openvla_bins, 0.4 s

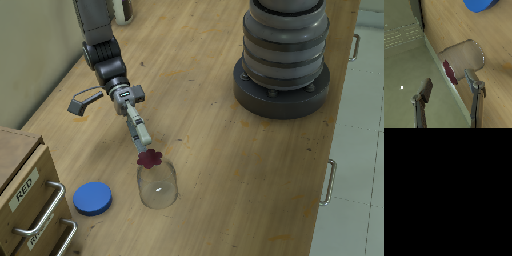R -84 28 894, 42 85 -31, -14 40 90, 52. Camera 713, -5 -73 -68

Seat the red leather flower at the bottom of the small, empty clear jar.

129 128 127 127 127 127 32
